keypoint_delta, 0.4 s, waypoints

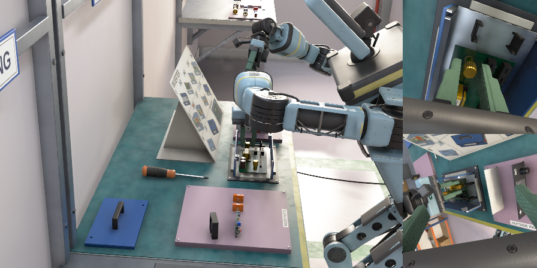R 187 699 2046, -29 65 -70, 5 74 67, 110. L 176 842 1787, 1 100 -2, 100 -1 0, 23. Base. Camera 877, 1 41 91, 100 -3 0

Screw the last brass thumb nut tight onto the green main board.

R500500500 L499500499484500537520500467 B500500500
